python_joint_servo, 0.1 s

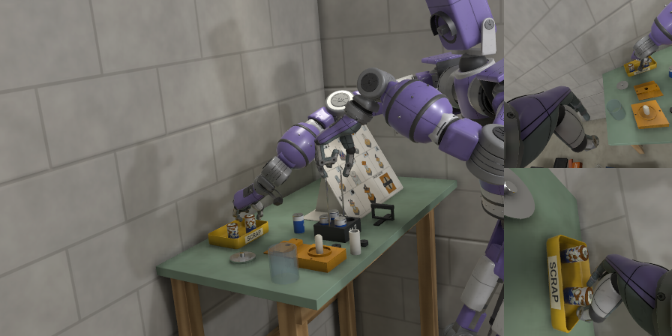R joints 103 16 -126 49 -126 61 -123, 665 -283 59, -11 -58 -81, 98 -18 -1, 26, tips 14 18 124, 15 75 126, 7 43 73, -10 41 64. L joints 85 54 -44 116 67 -87 31, 497 192 296, 1 -1 -100, -94 34 -1, 20, tips 15 -23 124, 15 -72 126, 6 -43 74, -10 -41 66. Torso joints 485. Base. Camera 823 1494 643, -10 -97 -23, -99 13 -11
right.servo_j([1.797, 0.288, -2.192, 0.857, -2.201, 1.063, -2.149])
right.gripper.move(0.026)
right.move_thumb(0.014, 0.018, 0.124)
right.move_index(0.015, 0.075, 0.126)
right.move_middle(0.007, 0.043, 0.073)
right.move_ring(-0.010, 0.041, 0.064)
left.servo_j([1.475, 0.945, -0.771, 2.020, 1.171, -1.517, 0.537])
left.gripper.move(0.020)
left.move_thumb(0.015, -0.023, 0.124)
left.move_index(0.015, -0.072, 0.126)
left.move_middle(0.006, -0.043, 0.074)
left.move_ring(-0.010, -0.041, 0.066)
torso.move(0.485)
base.move(0.000, 0.000, 0.000)

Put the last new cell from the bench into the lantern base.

right.servo_j([1.811, 0.296, -2.191, 0.876, -2.199, 1.072, -2.149])
right.gripper.move(0.027)
right.move_middle(0.007, 0.043, 0.074)
right.move_ring(-0.010, 0.040, 0.065)
left.move_index(0.015, -0.071, 0.126)
